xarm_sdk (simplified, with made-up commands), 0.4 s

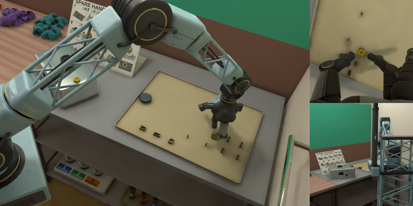R 834 -30 903, 0 0 -100, 40 92 0, 36, tips 0 -31 176, 30 125 157, 0 28 178, -30 124 157. Base. Camera 196 -561 1823, 37 59 -72, 89 -44 9
arm.set_servo_cartesian([833.7, -30.4, 903.0, -179.9, 0.2, 156.7])
arm.set_gripper_position(200)
arm.move_thumb(0.0, -30.7, 175.7)
arm.move_index(30.3, 124.6, 156.8)
arm.move_middle(0.0, 28.4, 177.9)
arm.move_ring(-30.3, 124.4, 157.1)
base.move(0.0, 0.0, 0.0)

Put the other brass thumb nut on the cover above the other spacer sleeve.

arm.set_servo_cartesian([834.4, -30.3, 876.9, -179.9, 0.2, 156.7])
arm.move_thumb(0.0, -30.9, 175.7)
arm.move_index(30.3, 125.6, 156.4)
arm.move_middle(0.0, 27.8, 177.8)
arm.move_ring(-30.3, 124.2, 157.3)
